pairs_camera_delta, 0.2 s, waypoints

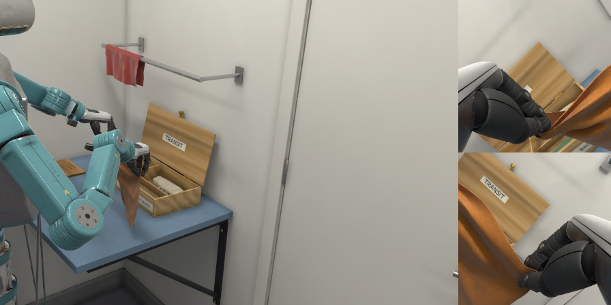R -275 58 1493, -1 74 67, 54 -56 63, 0, tips 15 40 125, 22 50 125, 4 47 126. L -404 -38 1625, 17 83 53, -77 45 -46, 0, tips 12 -45 123, 21 -43 122, 5 -53 126. Base. Camera 1675, 9 -93 -36

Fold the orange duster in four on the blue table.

R: position x=+1 y=-3 z=-5 rotation rx=-3.1 ry=+5.4 rz=+0.5 thumb thumb_x=+1 thumb_y=+19 thumb_z=-7 index index_x=-3 index_y=-13 index_z=-5 middle middle_x=+0 middle_y=-6 middle_z=-3 | L: position x=-3 y=+5 z=+1 rotation rx=+0.0 ry=-0.4 rz=+0.1 thumb thumb_x=+8 thumb_y=-34 thumb_z=-20 index index_x=-2 index_y=+16 index_z=-10 middle middle_x=+0 middle_y=+15 middle_z=-8 | base forward=+0 left=+0 turn_left=+0.0
